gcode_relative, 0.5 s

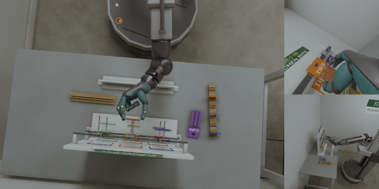R 767 166 1063, 92 35 20, 35 -94 2, 52, tips 15 13 122, 23 79 123, 6 79 123, -8 29 65, -17 31 57. Base. Camera 777 204 2066, -9 -3 -99, -34 94 0

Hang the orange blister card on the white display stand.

G91 G1 X9.2 Y2.4 Z-5.9 A0.0 B0.0 C0.0 S36.6
